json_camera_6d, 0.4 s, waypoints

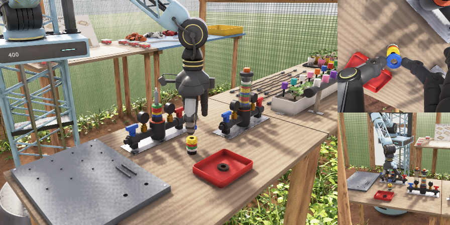R 72 36 910, 1 93 38, 20 -37 91, 27, tips 0 -26 175, 30 105 171, 0 25 178, -30 105 172. Camera 459, -2 -93 -37
{"arm": {"position": [0.072, 0.036, 0.910], "rotation": [-0.979, -0.063, 0.194, 0.204, -0.372, 0.906], "gripper": 0.027, "thumb": [0.000, -0.026, 0.175], "index": [0.030, 0.105, 0.171], "middle": [0.000, 0.025, 0.178], "ring": [-0.030, 0.105, 0.172]}}

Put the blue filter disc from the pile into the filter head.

{"arm": {"position": [0.055, -0.056, 0.889], "rotation": [-0.992, 0.058, -0.113, -0.127, -0.371, 0.920], "gripper": 0.012, "thumb": [0.000, -0.019, 0.173], "index": [0.030, 0.095, 0.176], "middle": [0.000, 0.013, 0.174], "ring": [-0.030, 0.108, 0.171]}}
